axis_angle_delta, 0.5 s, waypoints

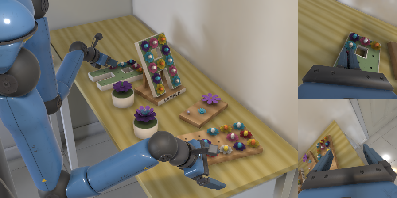R 568 -230 129, 74 18 -65, -11 -92 -38, 94. L 348 605 54, 66 47 -59, 58 -81 0, 9. Base. Camera 252 -1011 922, 13 82 -55, 98 -17 -2

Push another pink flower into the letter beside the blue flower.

right position: 0.0 0.0 0.0
left position: 0.0 0.1 -0.7; rotation: -0.50 0.86 0.08 0.2; gripper: 0.9
base: 0.0 0.0 0.0
